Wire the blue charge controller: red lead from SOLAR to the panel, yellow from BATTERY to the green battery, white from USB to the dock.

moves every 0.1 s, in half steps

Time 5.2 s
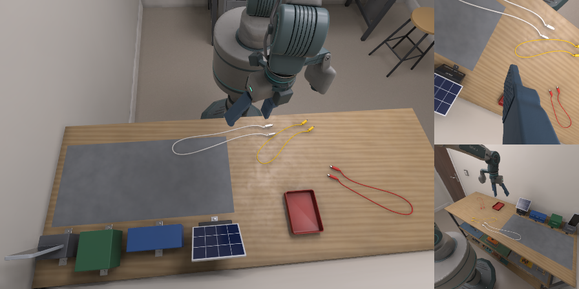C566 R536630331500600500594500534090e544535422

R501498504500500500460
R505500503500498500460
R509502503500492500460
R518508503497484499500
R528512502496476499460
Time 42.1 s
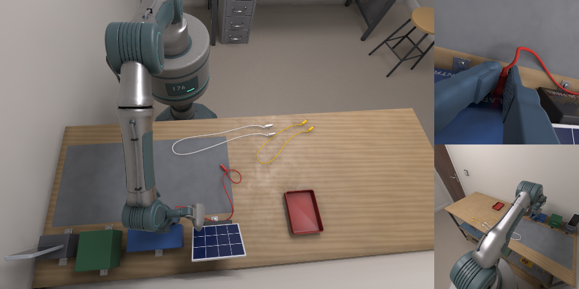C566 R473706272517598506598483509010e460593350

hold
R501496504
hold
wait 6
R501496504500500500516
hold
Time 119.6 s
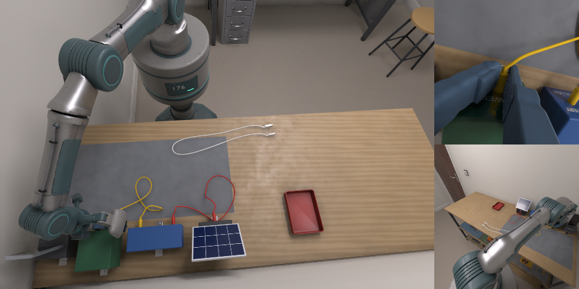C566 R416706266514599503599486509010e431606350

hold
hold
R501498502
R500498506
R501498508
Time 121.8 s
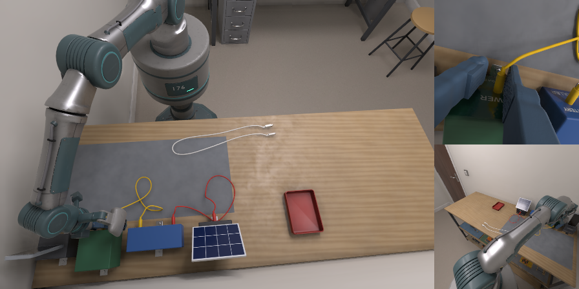C566 R416704267514599502599486509026e431603351

R502450518
R498440534
R500434552500498500500
R504434566500496500500
R520444569498492501500
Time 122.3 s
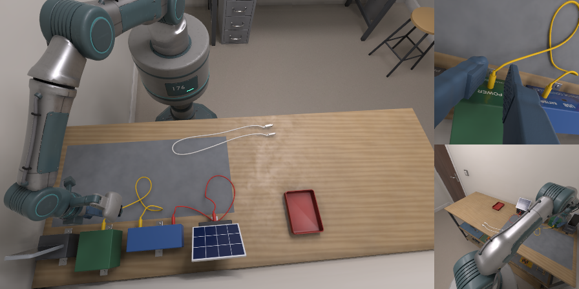C566 R416690277514599502599486510026e431584358

R540460567497486499500
R566478563496478499500
R585488555495474497500
R595494554493470498500
R595496554493468498500
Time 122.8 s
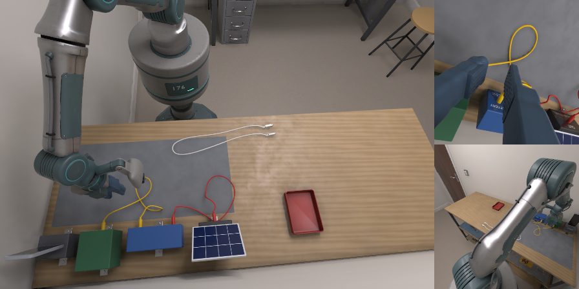C566 R433685292515599499594486530026e440566369

R595496554494470500500
R595496554494470500500
R595496554493470498500
R595496554493470498500
R594496552493470498500
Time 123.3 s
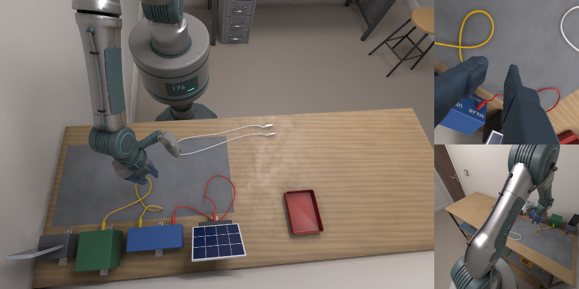C566 R457685306515599496582489556026e453555377

R596496551492468501500
R594496552492468501500
R595496554491470499500
R595498554493470498500
R597498553494470500500
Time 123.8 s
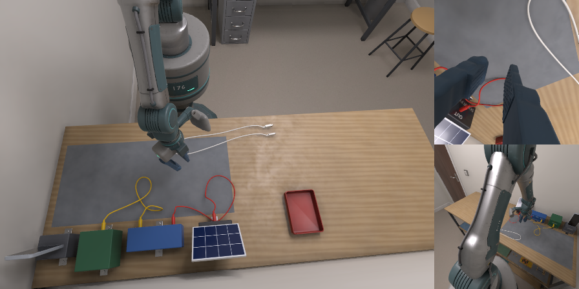C566 R482685319516598493563495577026e465548385

R596496551492470501500
R594496552492470501500
R592496553492470501500
R594498552492470501500
R595498554492470501500
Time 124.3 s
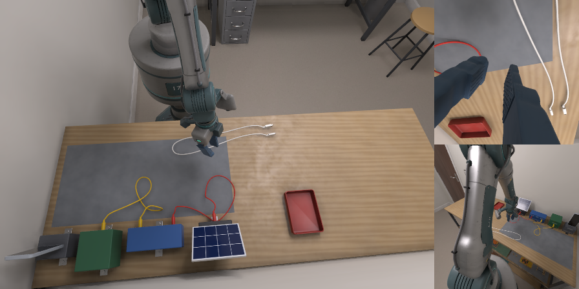C566 R507684333516598490540503592026e477545393

R594496552492468501500
R592496553492468501500
R594498552492470501500
R594498552492470501500
R592498553492470502500
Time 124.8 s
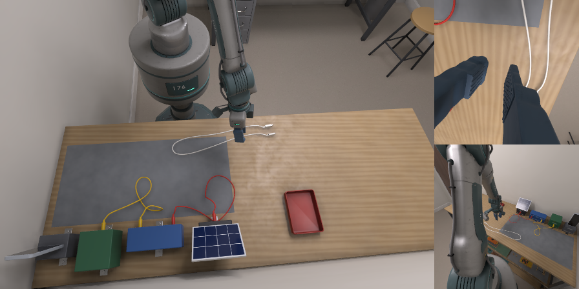C566 R532684346517598487513511599026e488544401

R592496551492470502500
R594496550492470502500
R589498547494470502500
R582504545497472503500
R565514532506478505500
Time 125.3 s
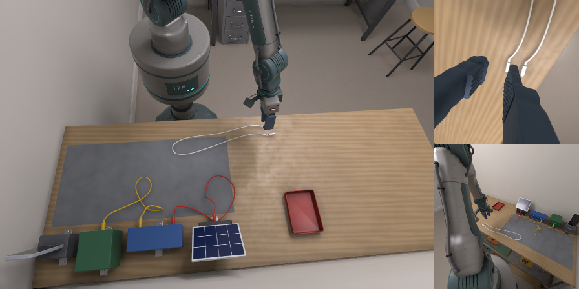C566 R555685359517597485486517597026e501546407

R546524519515486508500
R526534502523492514500
R513542494530496516500
R505548490533498517500
R503548489533498517500
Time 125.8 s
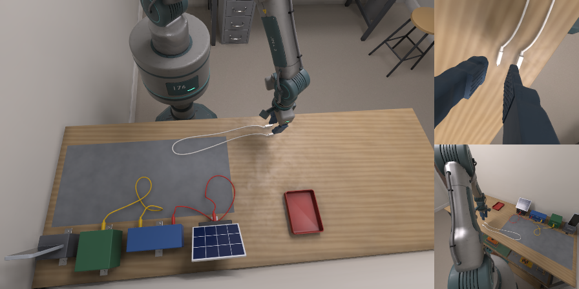C566 R563695360505600507477494597026e512559397

R503544491532498515500
R502540493530498514500
R500530494520500510500
R499520496513500508500
R498508501
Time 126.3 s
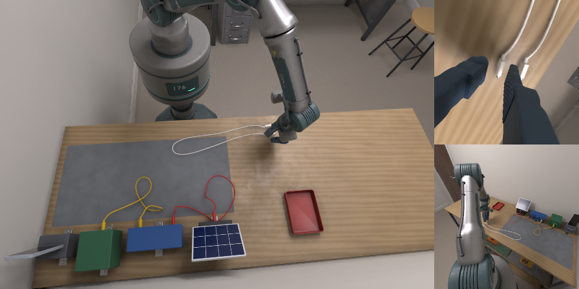C566 R564705358493595530479470593026e520575386

R498502501
hold
hold
R497504503504498501484
R494510508509496501500
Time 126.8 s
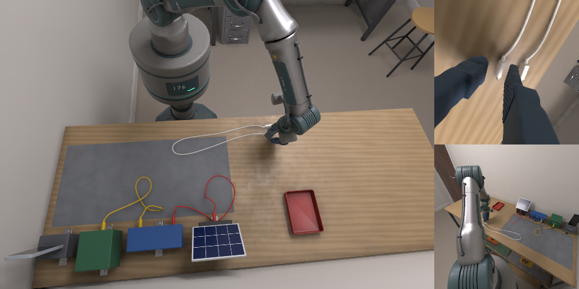C566 R564706358492594532478467592022e520577385

R492518509511496501500
R494522508511496501500
R495522506509498501500
R497520503
R496516501503500501500
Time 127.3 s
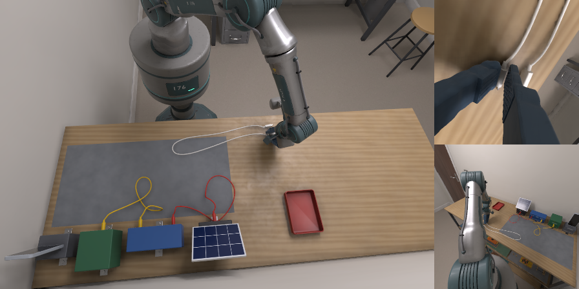C566 R564712360490592539476460589010e522584381

R496516501503500501500
R498512501502500499500
R498508501502500499500
hold
R499508503
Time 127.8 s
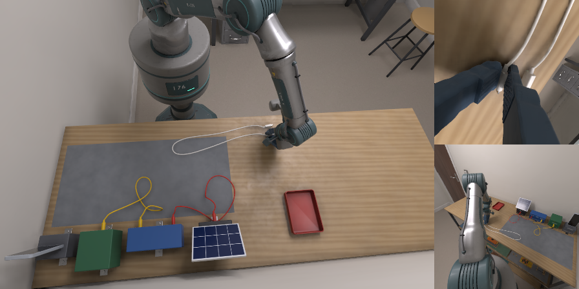C566 R563713359489591540476458588009e523586380

hold
hold
R499508503500500500497
hold
hold
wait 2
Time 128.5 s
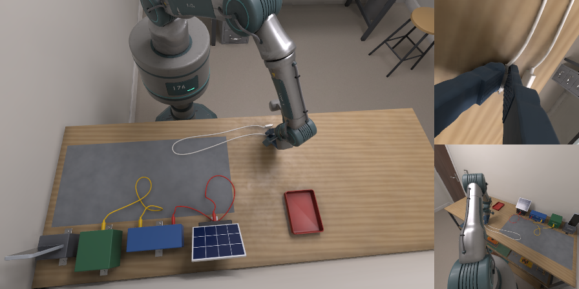C566 R563713359489591541476458588005e523587380

hold
R497506503
R497502505
R497494509
R495484512
R493462511498498501500
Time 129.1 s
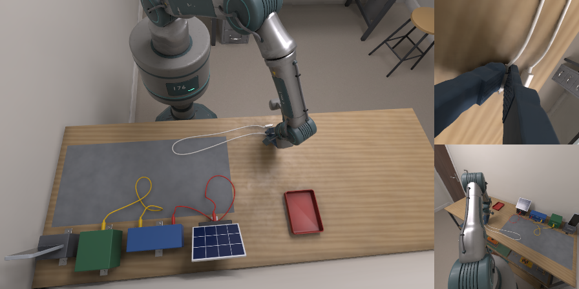C566 R563712361489591541476458588004e523585381

R491442505496494499500
R488422502492490501500
R484408497490484503500
R481396493489480506500
R481392491489476506500
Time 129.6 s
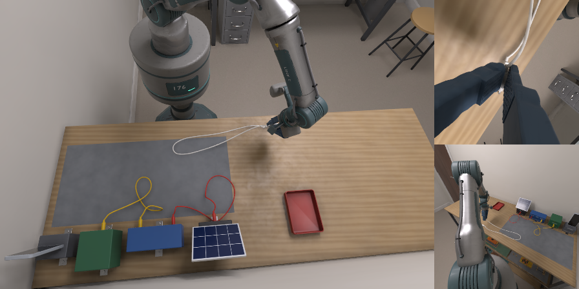C566 R560692360484593533467464587005e517570389

R479390492489474506500
R478390490490474507500
R478390490490476507500
R480390490490476509500
R478390490490476509500
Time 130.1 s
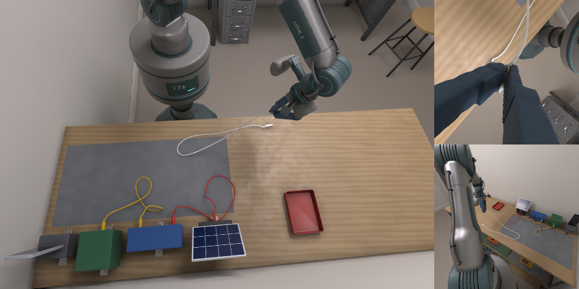C566 R555664358473595518450470581005e510555400

R478392490490476509500
R478392490491474511500
R479390492492474513500
R481390491492476513500
R478390490492476513500
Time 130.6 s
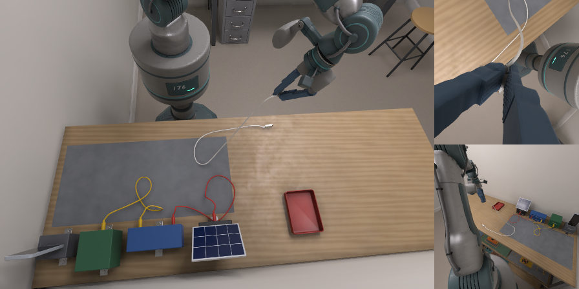C566 R550636355463593503435471571005e503547409

R478392490493476513500
R478392490494478514500
R478392490494478514500
R478392490495476516500
R479392492495478516500
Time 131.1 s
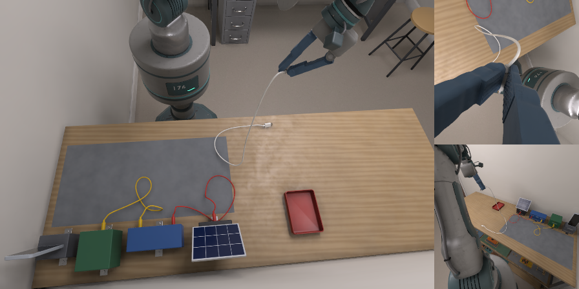C566 R545608352453588489425467557004e499543415

R483410493496482514500
R488450495497490509500
R493484498
hold
hold
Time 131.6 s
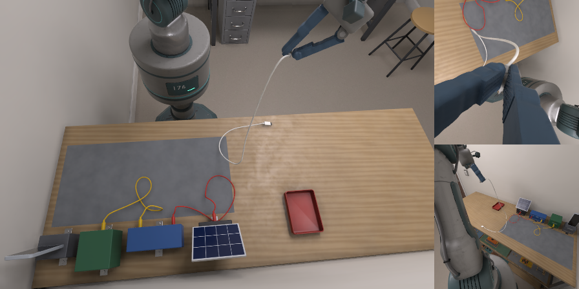C566 R543596351448584483423463552004e499542416

hold
hold
R497498503
hold
hold
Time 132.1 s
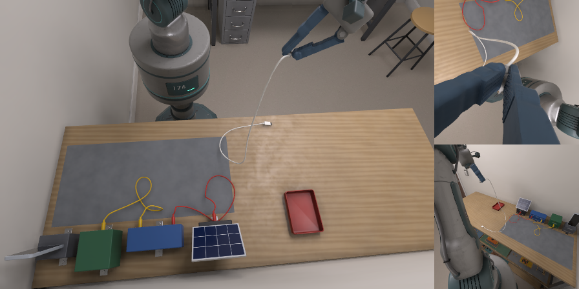C566 R543596351448584483423463552004e499542416

hold
hold
hold
R503508503499502496500
R513522507496506493500
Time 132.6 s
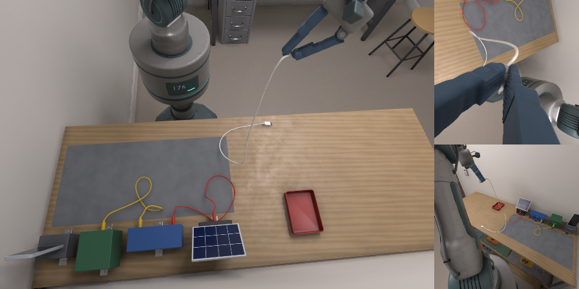C566 R544597351449584483423464552004e499542416

R526542509493512490500
R538560509491516484500
R549576510490520480500
R554582510489524478500
R556586512490526476500
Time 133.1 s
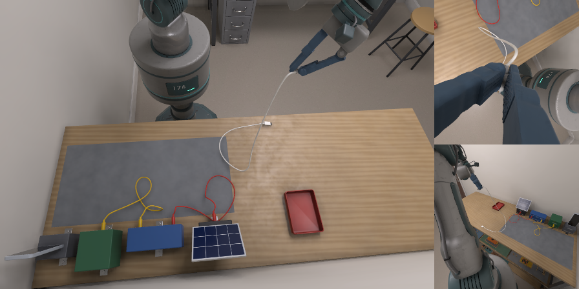C566 R555614353458589483429479567004e503544415

R556586512490526476500
R554586512490526476500
R555586514491526478500
R556586512493526477500
R558586511494526475500
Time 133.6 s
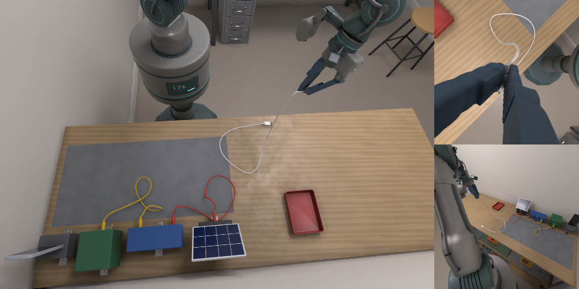C566 R570637356472595484445497583004e510549413

R556584512494526475500
R555584514495526477500
R556586512495526477500
R558586511497526476500
R556586512498528475500
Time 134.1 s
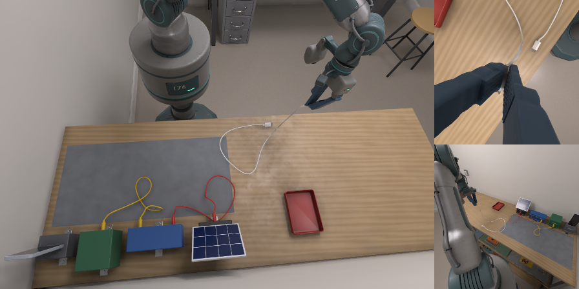C566 R586661359487598485468510594004e519556411

R554584512499528477500
R549584516495524478500
R543582518491518480500
R529578526486512483500
R514574531480508490500
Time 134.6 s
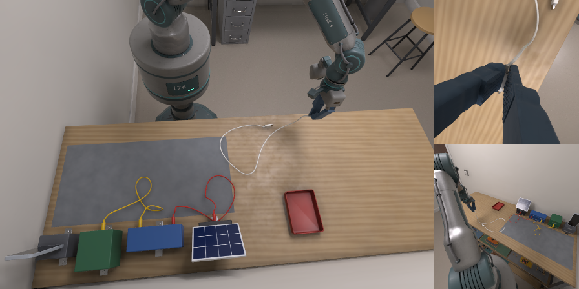C566 R598683363500598481489519598004e528565410

R501570537475504493500
R496570541471500495500
R496566541472498496500
R497562537473498496500
R498552526478500497500
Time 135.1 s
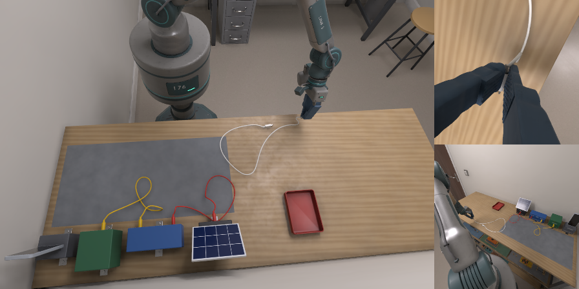C566 R598702373504591458492542590004e536571419

R497544518484500497500
R497532509491500499500
R497522505496500499500
R496514501497500499500
R498508501497500499500
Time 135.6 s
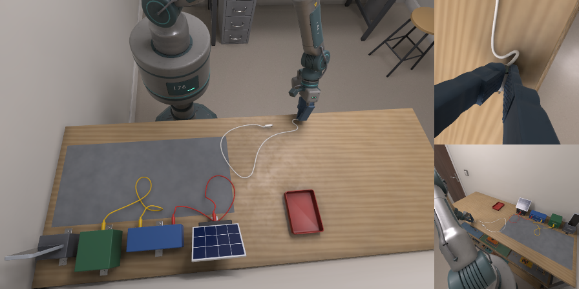C566 R598711375505587451493549587004e541577422

hold
R498498501
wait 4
R498496501
hold
hold
hold
R498496501500500500528
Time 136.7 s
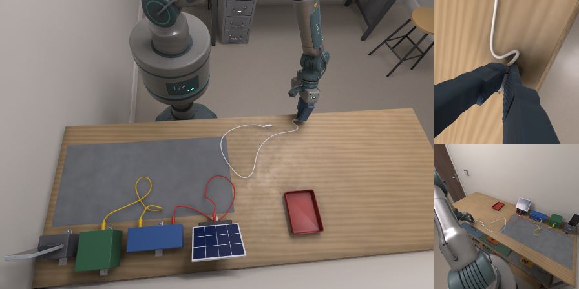C566 R598711375505587450493550586004e542577422

hold
hold
R496498501
hold
hold
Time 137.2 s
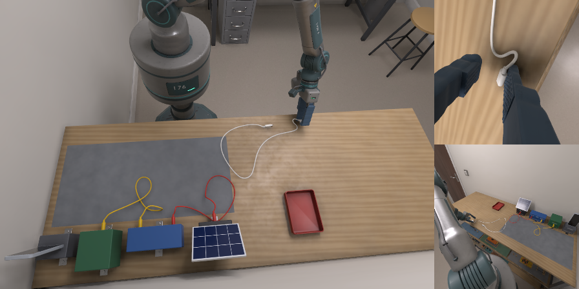C566 R598711375505587450493550586034e542577422

R497498503
R496498508
R495496512
R495490518504500501500
R494482521511500503500
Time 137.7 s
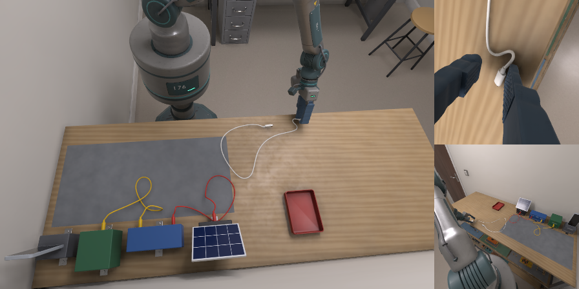C566 R598711378504588452492548587034e541577423

R493472519520500502500
R493470511528500502500
R495476504532500502500
R497482497535500504500
R496486495535500504500
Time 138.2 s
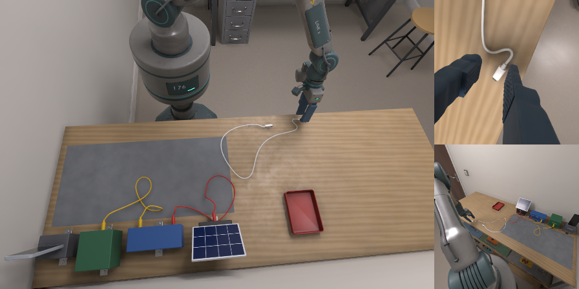C566 R597705379502597476491524597034e536571417

R498486492537500503500
R498488492536500501500
R496490495530500501500
R495492497521500502500
R496494499515500501500
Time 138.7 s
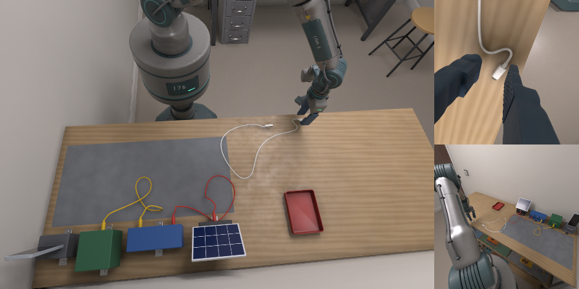C566 R597703377500600502491498600034e534573408

hold
hold
hold
R501500502498506501485
R503504503498514501500
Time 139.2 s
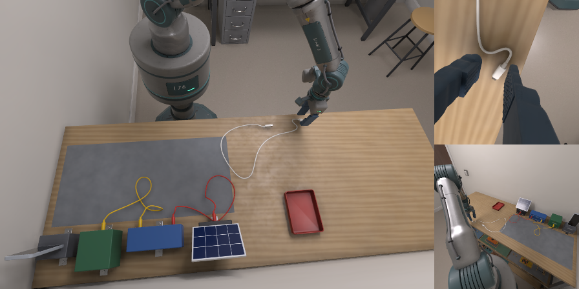C566 R597703377499600503494497600034e534574407

R506510505499522498500
R506512505499528498500
R506516505498530501500
R506516505498528501500
R503518503499518498500
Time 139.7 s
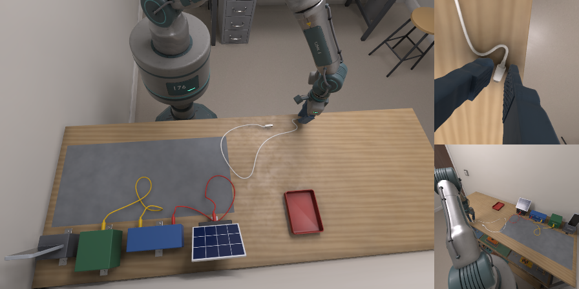C566 R599708378500600502518498598019e536577407

R501520502499510498500
R496522501
R498520501
R498514501
R498510501
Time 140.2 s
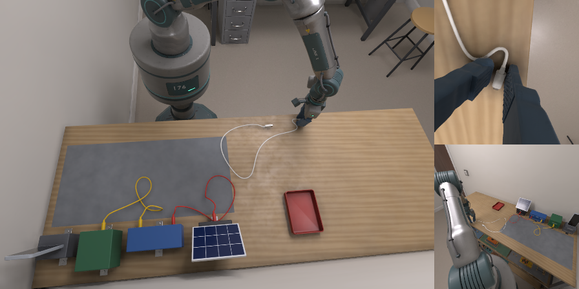C566 R599713378501600502520498598019e538581406

hold
hold
hold
R498502501500500500491
hold
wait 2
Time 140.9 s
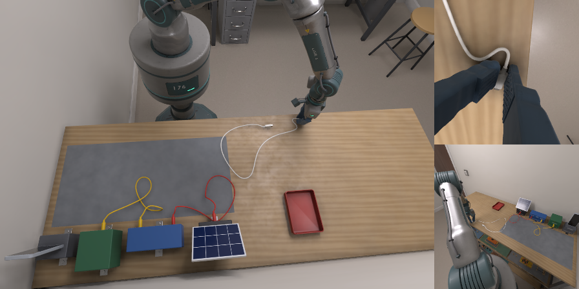C566 R599713378501600502520498598011e538581406

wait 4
R498498501
R499494503
R502492508498494501500
R507488515496486501500
R514490523496478499500
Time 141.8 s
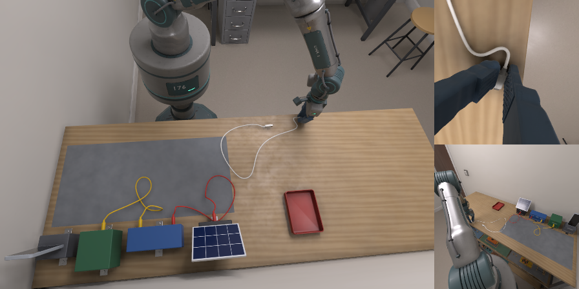C566 R601712380500600501514499599011e538580407

R519494527496474499500
R520496529494474500500
R520498529494474502500
R513502521496480501500
R508508512498488501500
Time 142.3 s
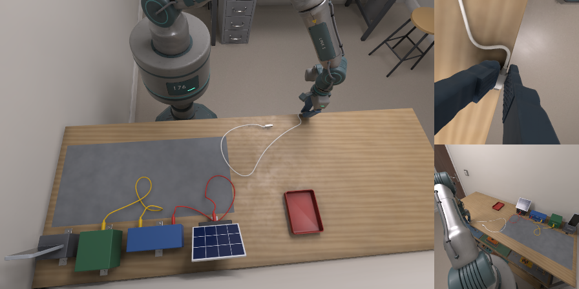C566 R606713386500600497493503600011e541581413

R503508503
R499506503
R498502501499500498500
hold
hold
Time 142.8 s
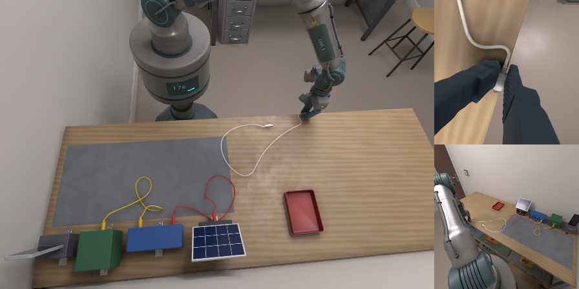C566 R606714387500600496492504600011e542583413

R496502501
R497508503500500500497
R497510503500500500508
R497514503
R497518503
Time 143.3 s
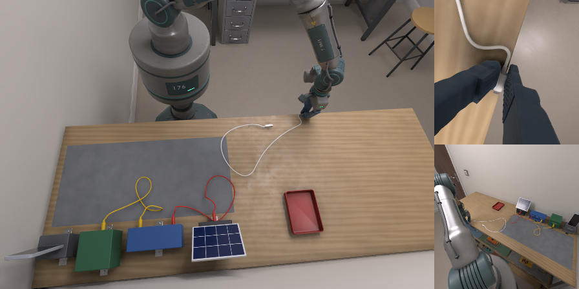C566 R606715386501600495492505600010e542583413

R497520503
hold
hold
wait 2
R497518503503498501506
hold
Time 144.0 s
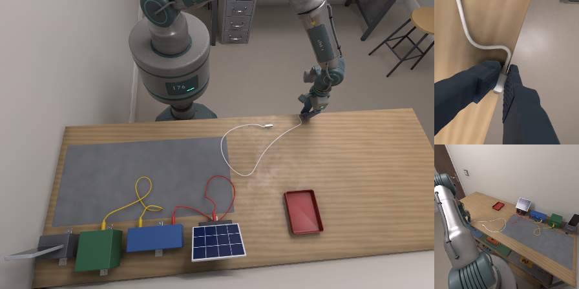C566 R606715386501600496491504600010e542583413

hold
hold
hold
R498498501500500500500
hold
hold
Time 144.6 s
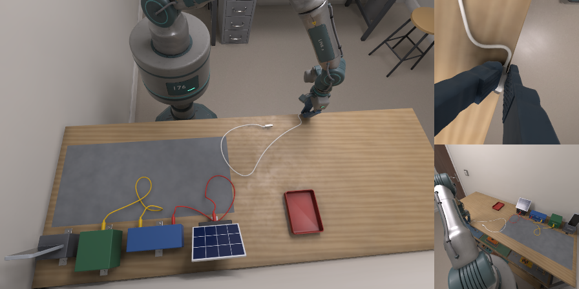C566 R607714386501600496491504600008e542583413

hold
hold
R496496501
hold
hold
hold
